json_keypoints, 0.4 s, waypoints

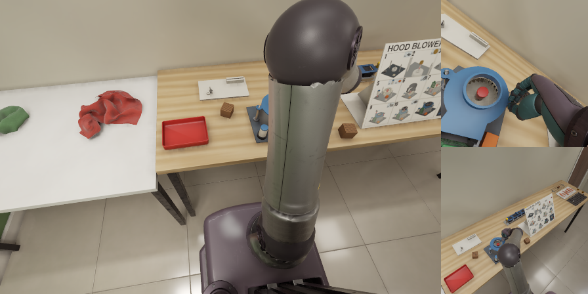R 502 -213 101, 5 0 -100, 99 -9 5, 4, tips 15 37 124, 23 52 123, 6 59 125, -10 42 56, -22 42 51. Base. Camera 8 145 645, 51 -7 -85, -13 -99 0
{"arm": {"points": [496.0, -212.8, 220.5, 490.1, -212.0, 100.1, 513.8, -214.2, 101.3], "thumb": [14.9, 36.6, 123.9], "index": [22.6, 51.7, 123.2], "middle": [5.8, 59.2, 125.1], "ring": [-9.8, 42.0, 56.0], "little": [-22.1, 41.9, 51.0]}, "base": [0.0, 0.0, 0.000]}

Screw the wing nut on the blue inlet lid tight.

{"arm": {"points": [501.7, -209.2, 219.4, 499.1, -206.7, 99.0, 512.5, -221.5, 100.1], "thumb": [14.6, 51.8, 118.7], "index": [22.0, 49.7, 122.9], "middle": [5.7, 49.7, 120.9], "ring": [-9.8, 43.8, 55.2], "little": [-21.6, 41.4, 51.5]}}
